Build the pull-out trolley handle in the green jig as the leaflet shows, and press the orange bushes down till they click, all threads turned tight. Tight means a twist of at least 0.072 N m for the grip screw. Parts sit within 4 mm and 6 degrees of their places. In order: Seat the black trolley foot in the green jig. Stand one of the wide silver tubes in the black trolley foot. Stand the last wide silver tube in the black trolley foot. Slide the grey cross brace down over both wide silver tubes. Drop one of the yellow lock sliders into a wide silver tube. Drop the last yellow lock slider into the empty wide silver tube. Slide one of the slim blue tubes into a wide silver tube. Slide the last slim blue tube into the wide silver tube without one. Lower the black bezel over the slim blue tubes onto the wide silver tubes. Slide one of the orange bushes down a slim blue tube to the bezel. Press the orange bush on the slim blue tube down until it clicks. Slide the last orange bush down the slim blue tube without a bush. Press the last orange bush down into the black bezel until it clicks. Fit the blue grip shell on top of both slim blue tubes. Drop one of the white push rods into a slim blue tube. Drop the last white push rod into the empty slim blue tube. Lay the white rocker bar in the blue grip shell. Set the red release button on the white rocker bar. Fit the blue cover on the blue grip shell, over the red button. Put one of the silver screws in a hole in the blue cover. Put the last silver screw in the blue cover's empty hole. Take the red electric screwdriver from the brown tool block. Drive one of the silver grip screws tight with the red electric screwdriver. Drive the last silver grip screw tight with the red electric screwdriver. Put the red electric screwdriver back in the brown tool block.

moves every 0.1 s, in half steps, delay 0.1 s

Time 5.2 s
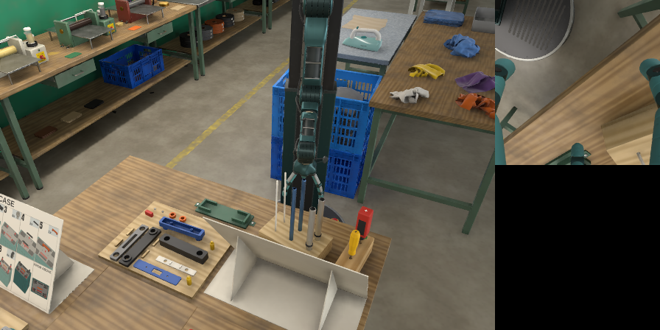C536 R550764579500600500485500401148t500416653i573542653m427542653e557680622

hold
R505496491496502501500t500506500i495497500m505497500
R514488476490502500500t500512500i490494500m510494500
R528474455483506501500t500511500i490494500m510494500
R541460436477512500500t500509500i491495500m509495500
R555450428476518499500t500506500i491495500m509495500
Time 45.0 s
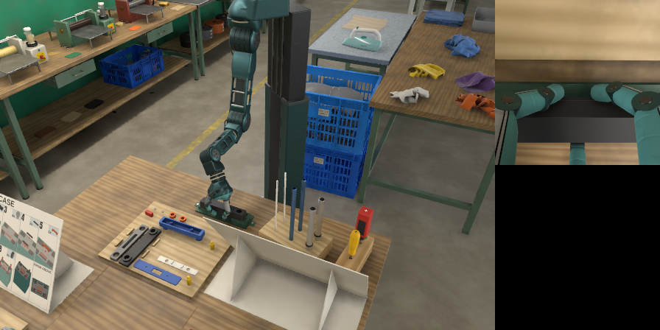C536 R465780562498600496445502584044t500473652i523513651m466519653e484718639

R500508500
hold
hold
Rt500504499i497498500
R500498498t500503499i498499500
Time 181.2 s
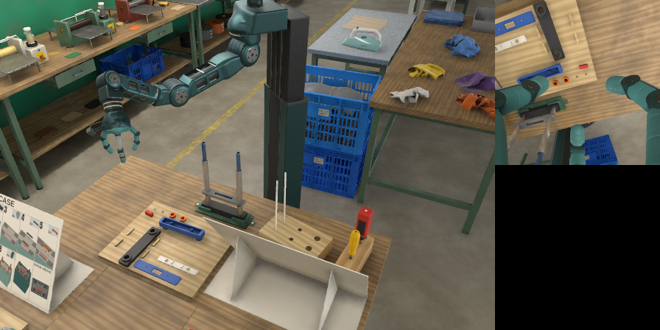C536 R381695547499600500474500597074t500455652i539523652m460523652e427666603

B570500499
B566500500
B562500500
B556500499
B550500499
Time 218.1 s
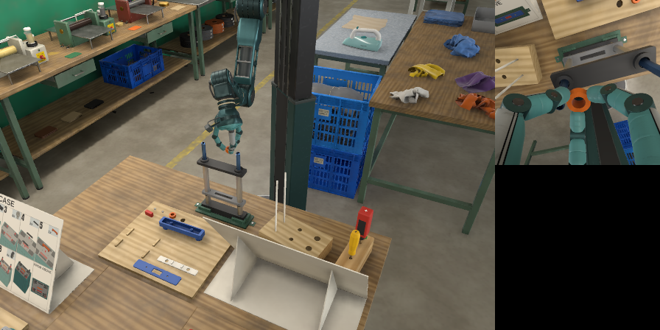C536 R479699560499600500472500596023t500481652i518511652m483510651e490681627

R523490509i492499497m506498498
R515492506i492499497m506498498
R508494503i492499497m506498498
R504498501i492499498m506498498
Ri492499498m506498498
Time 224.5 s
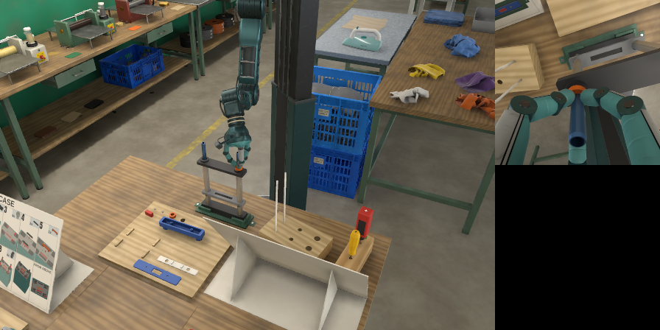C536 R485717559499600499474501596010t500487652i511506651m487508651e494684635

R501542504
R499504494500500500500
hold
R499506490500500500500
R500506500
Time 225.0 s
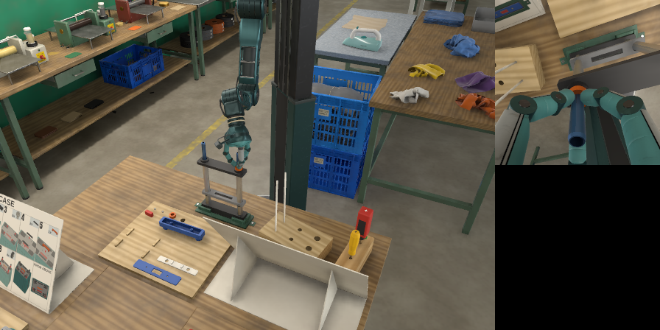C536 R485717557499600497474502597011t500487652i511506652m487508651e494685635

hold
hold
R498504500
hold
R500502498t500502499i497498499m503499499
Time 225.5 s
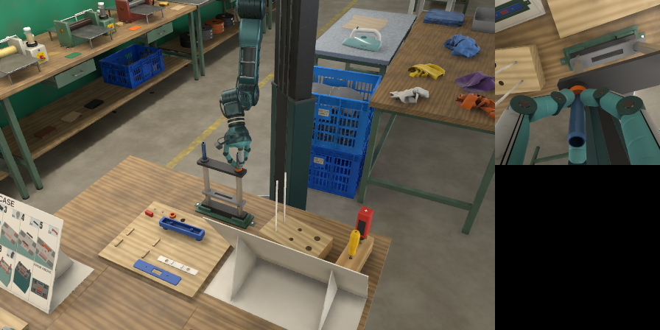C536 R485717558499600498474502597011t500487652i511506652m487508651e494685635

R500500500t500501500i499500500m501500500
R500498500502500500500t500499500i501500500m499500500
R500496500502500498500t500498500i502501500m498501500
R500494500502500498500t500498500i502501500m498501500
R500494500t500497500i502501500m498501500
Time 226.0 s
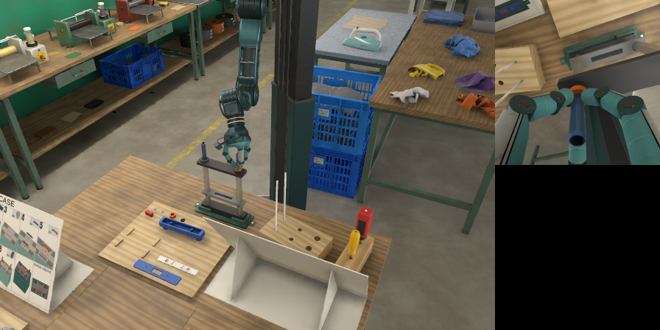C536 R485716557500600499474501597014t500485653i512507652m485508652e494684634

R500494500t500493500i505503500m495503500
Ri505503500
hold
Rm499500501
hold
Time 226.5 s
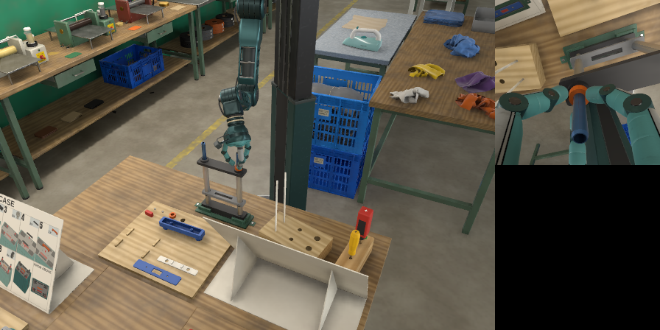C536 R485715557500600500474500597027t500478653i518510652m481511652e494684634

R500492500t500494500i506503500m496502500
R500478500
R500458500t500496500m496502500
R500440500
R500434500
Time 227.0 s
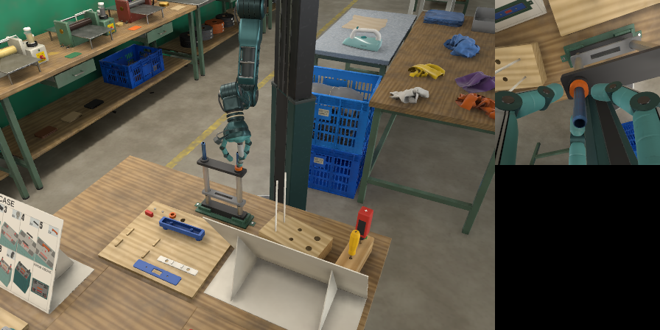C536 R485709558500600499474501597038t500472653i524514652m477513652e493683632

R500442500
R500454500502500500500
R500468498
R500480500
R500484500
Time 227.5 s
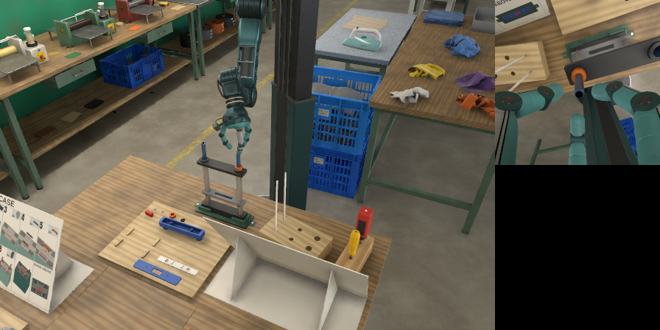C536 R485697557500600500474500597038t500472653i524514652m476514652e492681625

R500488500
hold
hold
hold
B504500500
B514500500
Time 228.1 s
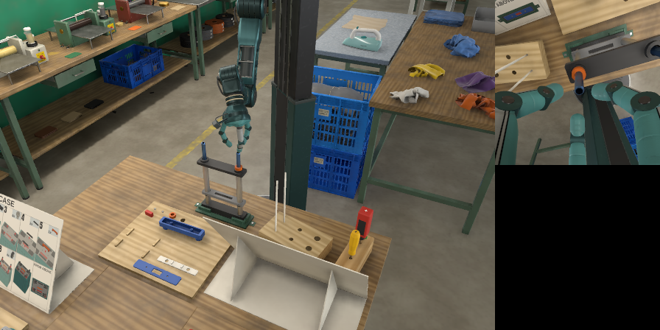C536 R485695557500600500474500597038t500472653i524514652m476514652e491680624

B529500500
B544500500
B555500500
B560500501
B560500501
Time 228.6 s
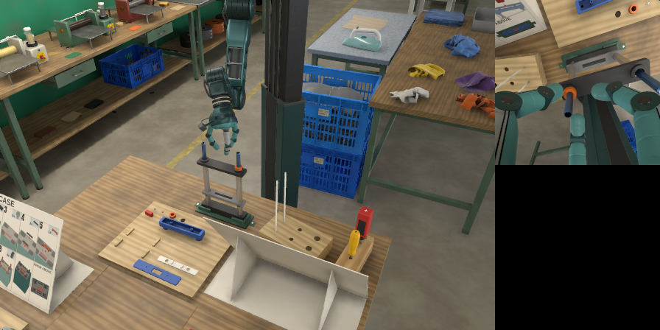C536 R470695551500600500474500597038t500472653i524514652m476514652e476680617

B555500501
B546500500
B533500500
B517500500
hold
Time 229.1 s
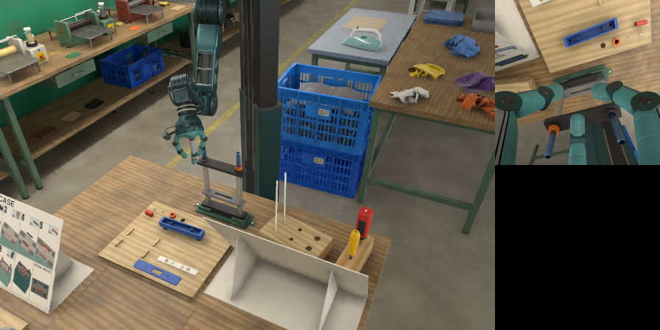C536 R445695541501600500474500596038t500472653i524514652m476514652e452680607

hold
hold
hold
hold
R486518502
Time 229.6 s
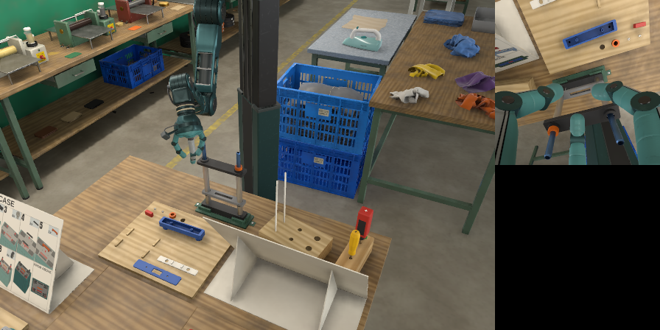C536 R446695541500600500474500596038t500472653i524514652m476514652e451680607

R481538508500498500500
R474564519500496500500
R467582524500494500500
R459596527500492500500
R455600526500490500500
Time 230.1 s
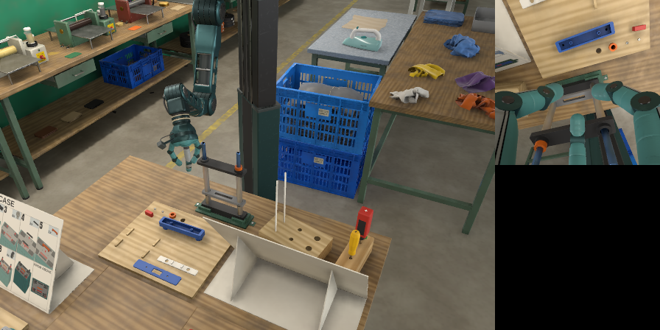C536 R440707544500600500471500596038t500472653i524514652m476514652e451683614

R455602528498490500500
R459600529498490500500
R462600531500490500500
R464598531500488502500
R464598531498488502500
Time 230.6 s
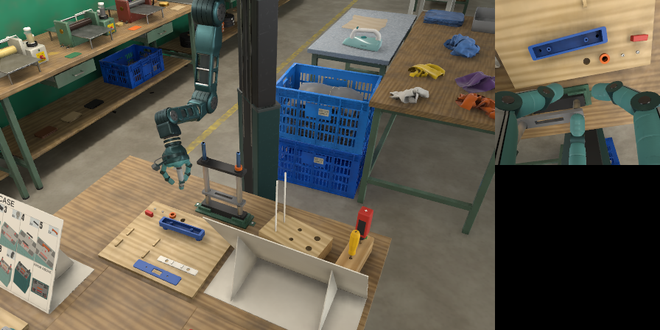C536 R429733551501600501463500593038t500472653i524514652m476514652e451686625

R464600533498490500500
R466600533500492500500
R468594532500492500500
R473578528498494500500
R479562523498496502500
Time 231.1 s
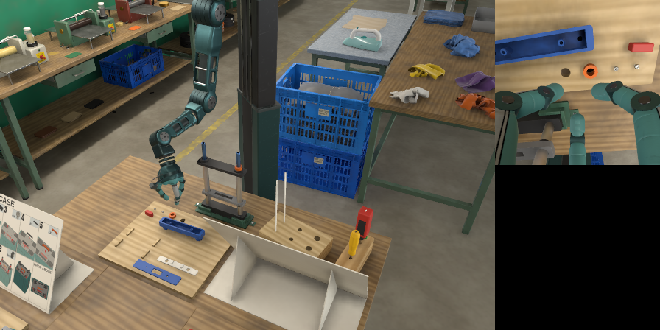C536 R420759559501600501455500589038t500472653i524514652m476514652e449686627

R488544516
R493528509500498500500
R495516507
R496510502
R498504502
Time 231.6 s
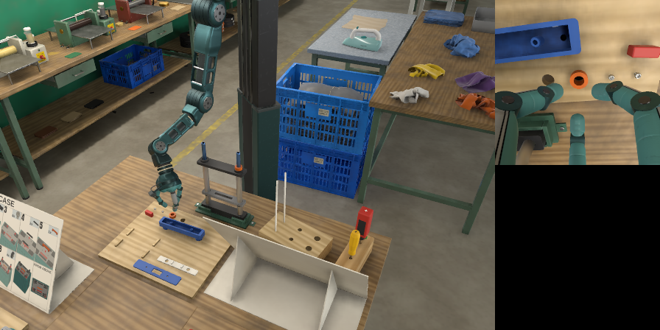C536 R417769563500600500453500588038t500472653i524514652m476514652e446686626

hold
hold
hold
R498514496
R495530491
R495540491
